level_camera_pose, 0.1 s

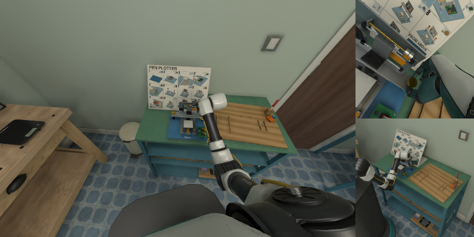R 175 578 530, 0 100 -1, 2 1 100, 14, tips 17 28 124, 15 69 125, 6 46 81, -10 41 72, -21 39 64. Base. Head -15 48. Camera 655, 0 76 65, 100 -1 0
R544645383500600499502501600014t500500500i500500500m500500500r500500500l500500500 B500500500 E500500

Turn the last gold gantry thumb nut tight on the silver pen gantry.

R544645383500600499502501600013t486503500i512498500r500500499
